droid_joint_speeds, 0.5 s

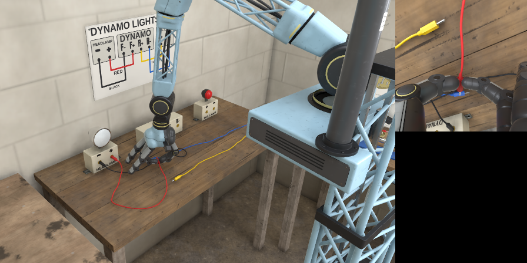R joints -26 59 -3 113 -21 1 -24, 603 232 887, 13 1 -99, 33 94 6, 3, tips 0 -15 157, 30 110 169, 0 11 159, -30 110 168. Torso joints 753. Base. Camera -369 865 1692, 66 -56 -50, -64 -77 3

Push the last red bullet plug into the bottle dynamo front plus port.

[0.55, -0.11, 0.32, 0.14, -0.34, -0.16, -0.28, 1.00, 0.000, 0.000, 0.000, 0.000, -0.008, 0.004, 0.000, 0.000, 0.000, 0.000, -0.018, 0.010, 0.000, 0.000, 0.000, 0.000]
